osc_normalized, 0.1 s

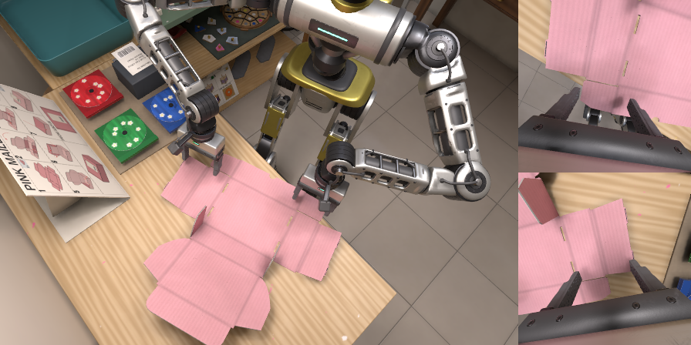R 431 -183 67, 19 1 -98, 0 -100 -1, 87. L 380 132 45, 17 -3 -98, -1 -100 3, 86. Base. Camera 769 105 920, -41 -14 -90, -46 89 7

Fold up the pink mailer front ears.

[-0.080, 0.054, -0.056, 0.000, 0.000, 0.000, -0.58, 0.000, 0.000, 0.000, 0.000, 0.000, 0.000, -0.56, 0.000, 0.000, 0.000]
